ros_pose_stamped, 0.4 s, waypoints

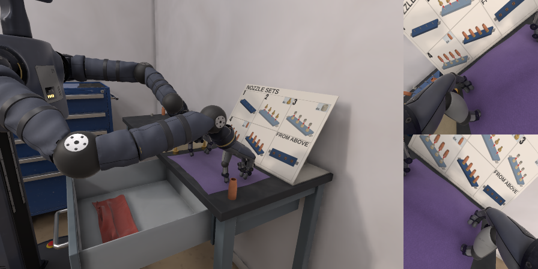R 703 -210 815, 0 0 -100, 93 38 0, 50, tips 15 15 124, 24 79 125, 6 79 125, -10 40 66, -22 39 60. L 619 2 815, 0 0 -100, -93 -37 0, 50, tips 15 -15 124, 23 -79 125, 6 -79 125, -10 -40 66, -21 -39 60. Base. Camera 496 -831 1147, 15 94 -30, 99 -14 3
right_pose: {position: {x: 0.7026, y: -0.2103, z: 0.8148}, orientation: {x: 0.558, y: 0.830, z: 0.000, w: 0.001}}
right_gripper: {position: 0.0496}
right_thumb: {thumb_x: 0.0148, thumb_y: 0.0147, thumb_z: 0.1242}
right_index: {index_x: 0.0236, index_y: 0.0794, index_z: 0.1252}
right_middle: {middle_x: 0.0061, middle_y: 0.0792, middle_z: 0.1248}
right_ring: {ring_x: -0.0099, ring_y: 0.0401, ring_z: 0.0660}
right_little: {little_x: -0.0216, little_y: 0.0389, little_z: 0.0597}
left_pose: {position: {x: 0.6187, y: 0.0024, z: 0.8150}, orientation: {x: -0.828, y: 0.561, z: -0.001, w: 0.001}}
left_gripper: {position: 0.0497}
left_thumb: {thumb_x: 0.0152, thumb_y: -0.0146, thumb_z: 0.1244}
left_index: {index_x: 0.0234, index_y: -0.0791, index_z: 0.1254}
left_middle: {middle_x: 0.0063, middle_y: -0.0794, middle_z: 0.1250}
left_ring: {ring_x: -0.0098, ring_y: -0.0404, ring_z: 0.0658}
left_little: {little_x: -0.0214, little_y: -0.0390, little_z: 0.0601}
base: {forward: 0.0000, left: 0.0000, turn_left: 0.000}

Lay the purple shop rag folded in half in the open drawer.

right_pose: {position: {x: 0.7028, y: -0.2104, z: 0.8128}, orientation: {x: 0.558, y: 0.830, z: -0.001, w: 0.000}}
right_gripper: {position: 0.0287}
right_thumb: {thumb_x: 0.0148, thumb_y: 0.0197, thumb_z: 0.1242}
right_index: {index_x: 0.0236, index_y: 0.0733, index_z: 0.1252}
right_middle: {middle_x: 0.0061, middle_y: 0.0737, middle_z: 0.1248}
right_ring: {ring_x: -0.0099, ring_y: 0.0402, ring_z: 0.0651}
right_little: {little_x: -0.0210, little_y: 0.0391, little_z: 0.0590}
left_pose: {position: {x: 0.6191, y: 0.0031, z: 0.8128}, orientation: {x: -0.828, y: 0.561, z: 0.000, w: 0.002}}
left_gripper: {position: 0.0298}
left_thumb: {thumb_x: 0.0152, thumb_y: -0.0196, thumb_z: 0.1244}
left_index: {index_x: 0.0234, index_y: -0.0728, index_z: 0.1255}
left_middle: {middle_x: 0.0063, middle_y: -0.0731, middle_z: 0.1251}
left_ring: {ring_x: -0.0098, ring_y: -0.0405, ring_z: 0.0656}
left_little: {little_x: -0.0212, little_y: -0.0391, little_z: 0.0601}
